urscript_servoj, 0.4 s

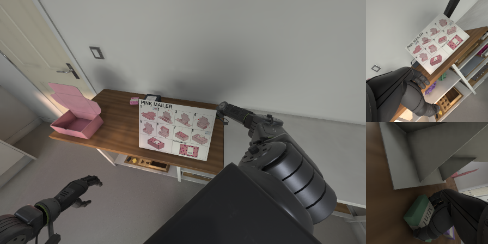R joints 22 60 -36 52 120 -53 -118, 475 -515 879, 31 -14 -94, 41 91 0, 60, tips 13 6 105, 18 78 105, 3 78 105, -11 78 102, -23 76 91. L joints 34 68 -57 131 59 -39 5, 399 143 1033, 10 -15 -98, -57 80 -18, 45, tips 12 -11 105, 18 -68 105, 3 -68 105, -11 -69 102, -23 -70 92. Torso joints 868. Base. Head -38 48. Camera 115 -49 1537, 53 -41 -74, -61 -79 0
servoj([0.3830, 1.0504, -0.6302, 0.9014, 2.0966, -0.9220, -2.0526]) # right
rq_move(66) # right
set_thumb([0.013, 0.006, 0.105]) # right
set_index([0.018, 0.078, 0.105]) # right
set_middle([0.003, 0.078, 0.105]) # right
set_ring([-0.011, 0.078, 0.102]) # right
set_little([-0.023, 0.076, 0.091]) # right
servoj([0.5851, 1.1936, -1.0028, 2.2838, 1.0331, -0.6771, 0.0804]) # left
rq_move(113) # left
set_thumb([0.012, -0.011, 0.105]) # left
set_index([0.018, -0.068, 0.105]) # left
set_middle([0.003, -0.068, 0.105]) # left
set_ring([-0.011, -0.069, 0.102]) # left
set_little([-0.023, -0.070, 0.092]) # left
set_torso([0.868])
set_base([0.000, 0.000, 0.0000])
set_head([-0.6584, 0.8341])

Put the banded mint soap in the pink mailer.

servoj([0.3435, 1.2799, -0.6223, 1.2016, 2.1388, -0.8960, -1.8472]) # right
rq_move(113) # right
set_thumb([0.014, 0.028, 0.102]) # right
set_index([0.018, 0.066, 0.106]) # right
set_middle([0.003, 0.072, 0.105]) # right
set_ring([-0.010, 0.075, 0.102]) # right
servoj([0.5842, 1.1942, -1.0030, 2.2837, 1.0327, -0.6758, 0.0800]) # left
rq_move(111) # left
set_thumb([0.013, -0.010, 0.105]) # left
set_little([-0.023, -0.071, 0.092]) # left
set_base([0.000, 0.000, 0.0001])
set_head([-0.6567, 0.8333])
